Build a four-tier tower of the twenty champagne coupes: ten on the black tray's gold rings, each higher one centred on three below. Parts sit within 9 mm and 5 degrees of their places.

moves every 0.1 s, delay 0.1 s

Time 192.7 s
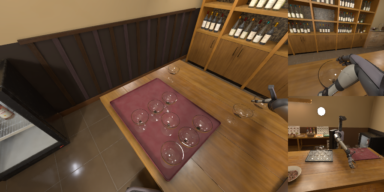C546 R669618350502571570600500497081t514486601i518591603m503593601r489594599e602566261

Rt496511503i500495502m500495501r500495501
Rt496512503i500495502m500495501r500495501
Rt496511503m500496501r500495501
Rm500495501r501495501
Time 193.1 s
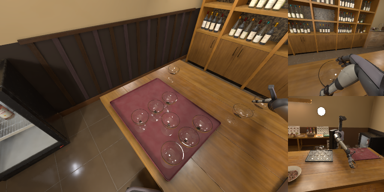C546 R669617350502571570600500497081t511491603i519590604m503589602r488588601e602566261

Rr501495501
Rr501495501
Rr500495501
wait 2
R499493500
R499484500
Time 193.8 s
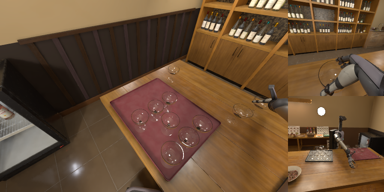C546 R669617350502571571600500497081t509490603i519590604m503588603r489583602e602566261

R499468500
R499452499t501511503
R498438498
R498430498
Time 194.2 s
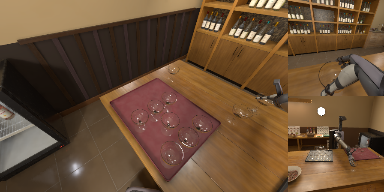C546 R669608350502571570600500497081t508490603i519589604m502588603r488584602e602562259

R498428499e498481493
R498431500
R498442499t499512503
R498455499
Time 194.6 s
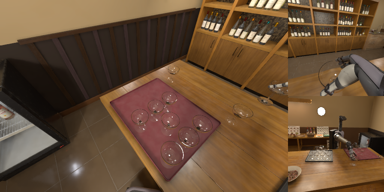C546 R669584350502571570600500497081t509490603i519589604m502588603r488583602e601555257

R498472499
hold
hold
hold
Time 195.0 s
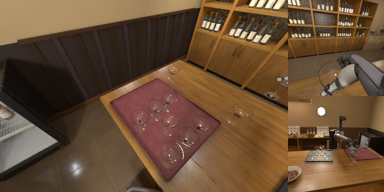C546 R669578350502571570600500497081t509490603i519589604m502588603r488583602e601553258

hold
hold
B500502495
B501505487
R498498498 B503509477
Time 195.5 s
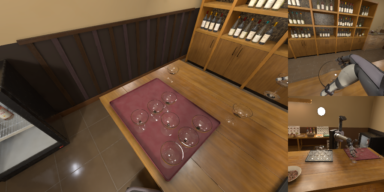C546 R669578350502571570600500497081t509490603i519589604m502588603r488583602e600553258

B504513467
B505516457
B506519448
B507522441
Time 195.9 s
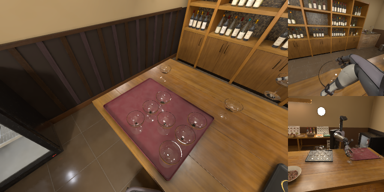C546 R669578350502571570600500497081t509490603i519589604m502588603r488583602e600553258

B508525434
B509527427
B510529422
B510530418
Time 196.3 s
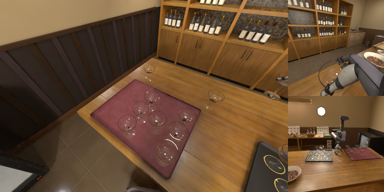C546 R669578350502571570600500497081t509490603i519589604m502588603r488584602e601553260

B510531416
B511532414
B511532413
B511532414
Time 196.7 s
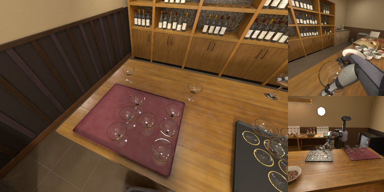C546 R669578350502571570600500497081t509490603i519589604m502588603r488584602e600553258

B511531416
B510530420
B510528424
B509526429
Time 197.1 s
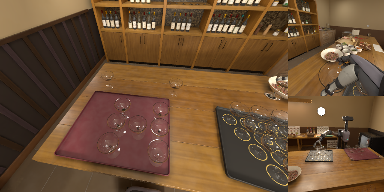C546 R669578350502571570600500497081t509490603i519589604m502588603r488584602e601553260

B508524435
B506521443
B505518452
B504514461
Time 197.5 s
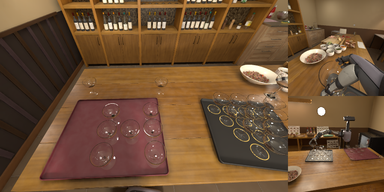C546 R669578350502571570600500497081t509490603i519589604m502588603r488584602e601553258

B504511470
B503508479
B501504490
hold
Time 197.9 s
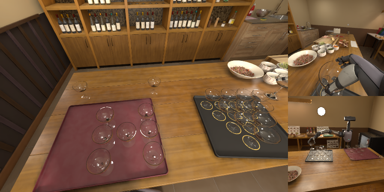C546 R669578350502571570600500497081t508490603i519589604m502588603r488584602e601553258

hold
hold
hold
hold
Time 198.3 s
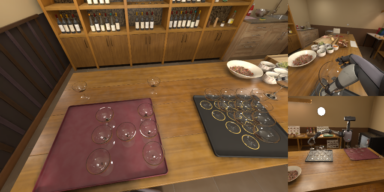C546 R669578350502571570600500497081t509490603i519589604m502588603r488584602e600553258

hold
hold
R493497500
R486496502
R474493505
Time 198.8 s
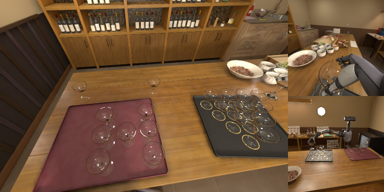C546 R669578350502571570600500497081t509490603i519589604m502588603r488584602e600553258

R463492507
R451492510
R444496512
R443502513e495484494
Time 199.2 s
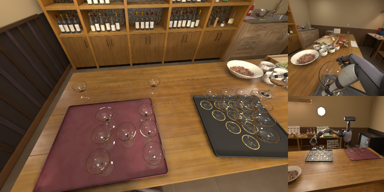C546 R660576352502571570600500497081t509490603i519589604m502588603r488584602e600548254

R446507512e495488497
R455508510e496492500
R466507507
R479504503
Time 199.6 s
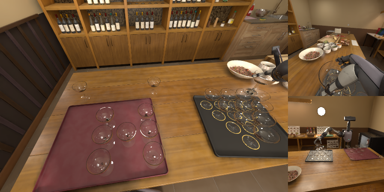C546 R643578356502571570600500497081t509490603i519589604m502588603r488584602e599543253

hold
hold
hold
hold
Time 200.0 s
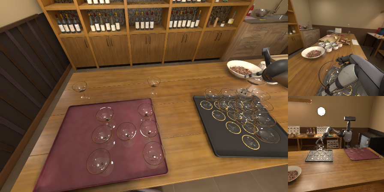C546 R638579357502571570600500497081t509490603i519589604m502588603r488584602e598543253

R498505500501500500500
R498512500502500500500
R499519500
R499521499
R499519499
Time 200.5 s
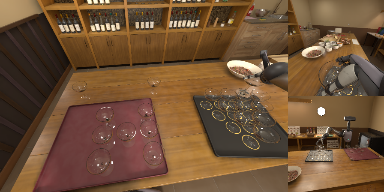C546 R638582358502570571600500497081t509490603i519589604m502588603r488584602e599543253

R499515499
R498510499
R498506499
hold
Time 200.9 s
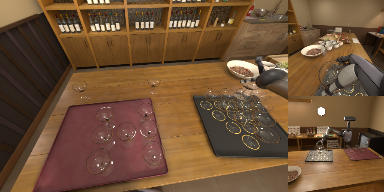C546 R638588358502570572600500497081t509490603i519589604m502588603r488584602e599545254

hold
R499500499
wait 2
Rt500506502i499498501m500498501r500498500
R499499500t499500500i500501500m499500500r499500500
Rt500499500i500502499m500502500r500502500
R500498500t500498499i500503498m500503499r500503500
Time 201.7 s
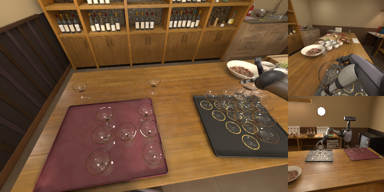C546 R638588358502570572600500497081t510490603i519590604m502589603r488584602e599545254

R500496500t500497499i500504498m500504500r500504500
R500494499t501492496i500508495m500510496r500512497
R500488499t502493496i499506497m501508497r501512496
R499481499t502495497i499503498m501505498r501509496
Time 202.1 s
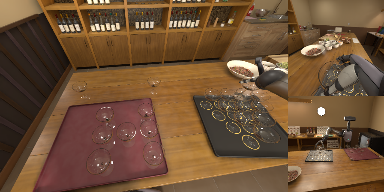C546 R639588358502570572600500497081t510486602i520594602m502594602r488589601e599545254

R498471500t502498499i499500500
R496464501i499499500m501499500
R489464505499496500500t501500499
R481469510498492500500m500499500
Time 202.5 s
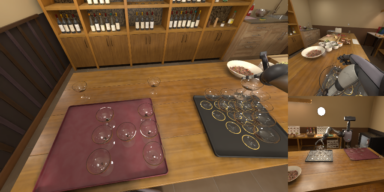C546 R638579358502570572600500497081t512480599i518597600m503598600r489598598e598542253

R466479517496486500500e494496507
R453487524494482499500e492497512
R441494528493478499500
R434498529492477498500
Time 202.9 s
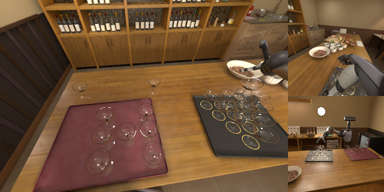C546 R628573363492573568599500512081t513481599i518597600m503598600r489598598e595540257

R430500527492475498500
R428503525492475497500
R427506522493475497500e487500519
R427509519493475497500e487502519
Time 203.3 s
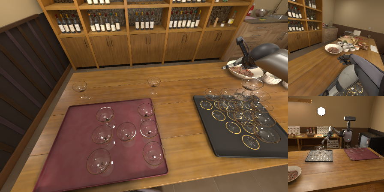C546 R609573371479578559594500534081t512481599i518597600m503598600r489598598e592539261

R426511516493475496500e487502519
R426511514493475496500e485502519
R425512511494475495500e484501519
R424512508494475495500e483501519
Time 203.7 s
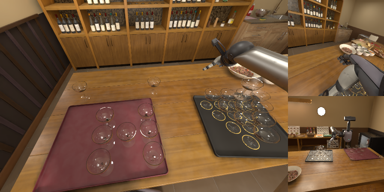C546 R586577376468584545582500558081t512481599i518597600m503598600r489598598e587539267

R424512505495475494500e482501518
R424512502495476494500e481501518
R424512499495476494500e480501517
R424512497495476494500e479501517
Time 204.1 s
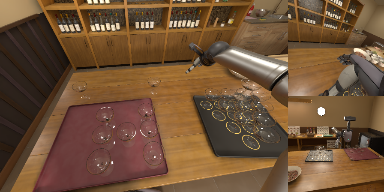C546 R563581378463588530563500578081t512481599i518597600m503598600r489598598e582539273

R424512493496475493500e479501517
R424513490497475493500e478501516
R424513487497475492500e477501515
R425512484498475492500e476500514
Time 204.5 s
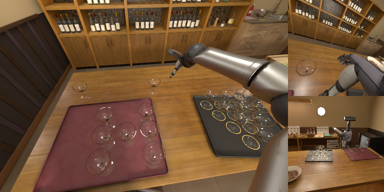C546 R539585376464592516541500591081t512481599i518597600m503598600r489598598e575539278

R425513481498475492500e475500514
R426512478499475492500e474499512
R427513475499476492500e474501512
R428513472500476492500
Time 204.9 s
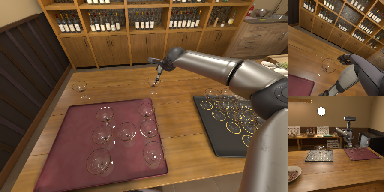C546 R513590370471595504511500599081t512481599i518597600m503598600r489598598e565539283

R430513469500476492500
R431512466501475492500
R432512463501475492500
R434512460502475492500e471499506
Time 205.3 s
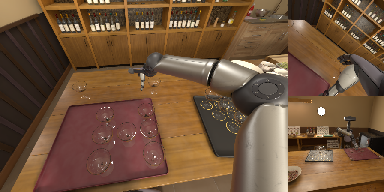C546 R495594362478598498488500599081t512481599i518597600m503598600r489598598e558539285

R436513457502475492500e471500505
R438513455503475493500e471500504
R440513452503475493500e470498502
R442513450504476493500e469498501
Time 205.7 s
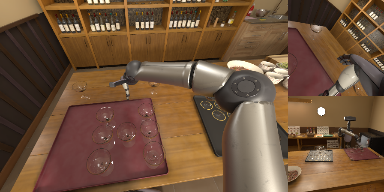C546 R472599347489599495459500591081t512481599i518597600m503598600r489598598e547538287

R446514449504476493500
R451516451504478494500
R462518459504481495500
R473518469503486497500
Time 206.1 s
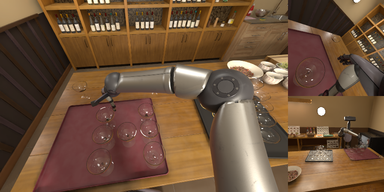C546 R458603334497600497439500579081t512481599i518597600m503598600r489598598e540538287

R485514482502491498500
R493508491
hold
hold
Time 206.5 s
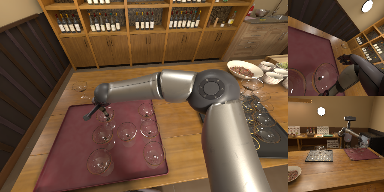C546 R451608327500600500430500571081t512481599i518597600m503598600r489598598e535538287

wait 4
R501500500
hold
hold
hold
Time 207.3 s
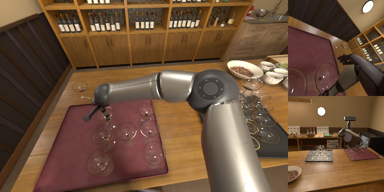C546 R451608327500600500429500571081t512481599i518597600m503598600r489598598e535538287

hold
R500503499
R500507499
R500515499
R500520499e496508504
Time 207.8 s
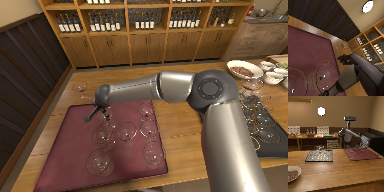C546 R451610326500600500429500571081t512481599i518597600m503598600r489598598e534538287

R500521499
R500517500
R500511500
hold
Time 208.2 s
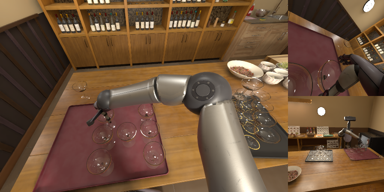C546 R451615326500600500429500571081t512481599i518597600m503598600r489598598e533540288

hold
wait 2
Rt502502502i500497502m500496502r500495502
Rt502507503i501495502m500495501r499495502
Rt500507503m500495501r499495502
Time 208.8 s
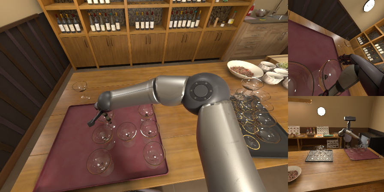C546 R451616326500600500429500571081t513482599i518596600m503596601r489596598e533541288

Rt496506502i500495502m500495501r500495502
Rt495510503i500495502m500495501r500495502
Rt496510503i500495502m500495501r500495501
Rt494510503i500495502m500495501r500495501
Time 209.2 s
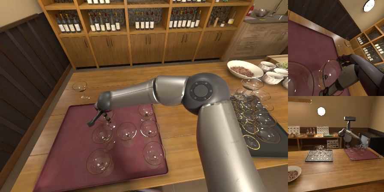C546 R451616326500600500429500571081t511489602i518590603m503591602r488591601e533541288

Rt494511502i500495502m500495501r500495501
Ri499495502r501495501
Rt498513502i499495501r501495501
Rt501513503
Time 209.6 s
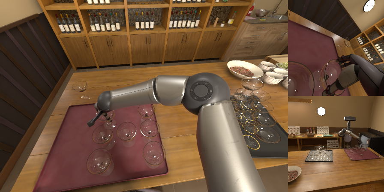C546 R451616326500600500429500571081t505492603i518587604m503589603r488587601e533541288

Rt502513503m500495500r501495501
hold
hold
R500493500
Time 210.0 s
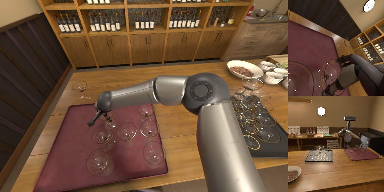C546 R451616327500600500429500571081t506492603i518586604m503589603r489586601e533541288

R502484501
R508471504500504500500
R517461507500508500500
R529453511500515500500e524476487
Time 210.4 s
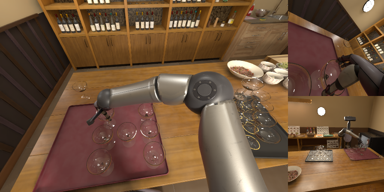C546 R452613327500600500430500571081t507492603i518586604m503589602r489586601e534539287

R540449515500520500500e529474484
R547447517500524500500e531474481
R551447518500525500500
R552453517500524500500
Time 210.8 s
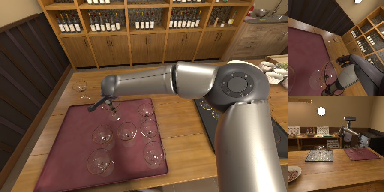C546 R464596332500600500447500585081t507492603i518586604m503589602r489586601e544530281

R553462517500523500500
R558474518500523499500
R565484519500524499500e530490484
R570489518500525499500e532493485
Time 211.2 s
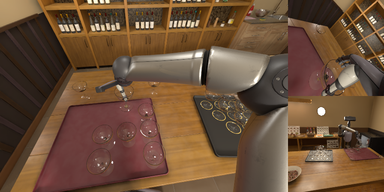C546 R479585337499600500468500595081t507492603i518586604m503589602r489586601e551525277

R573492517500526500500e532496485
R574493515500526500500e530496484
R574493514500526500500e528497483
R575493512500526499500e527498483
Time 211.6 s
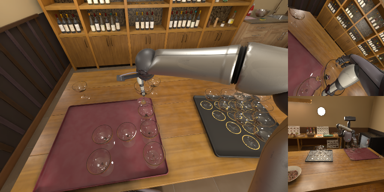C546 R502582343499600500495500600081t507492603i518586604m503589602r489586601e561523272

R575493510500526499500e525499484
R576494508500526499500e524500484
R575493507500526499500e523501484
R575493505500525499500e522502485
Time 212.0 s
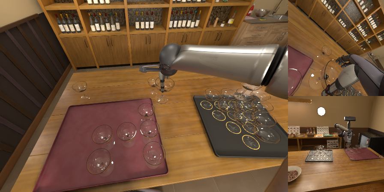C546 R528580347499600500526500597081t507492603i518586604m503589602r489586601e571523265

R575493503500525499500e521503486
R575493501500526499500e520503486
R575493499500526500500e518504487
R575493497500526500500e517505488
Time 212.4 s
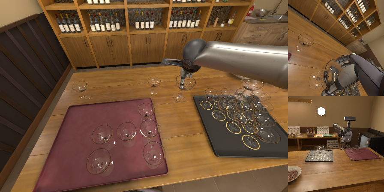C546 R552579348500600500551500586081t507492603i518586604m503589602r489586601e577524261

R575493495500526499500e516505489
R575493494500526499500e515506491
R575493492500526499500e513506492
R575493490500525499500e512507494
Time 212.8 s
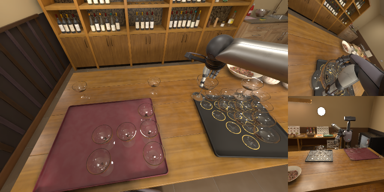C546 R573577347499600500571500570081t507492603i518586604m503589602r489586601e581526258

R574493488500525499500e511507495
R574493486500526499500e511508497
R573493484500526500500e510509500
R572495483500526500500e509510502
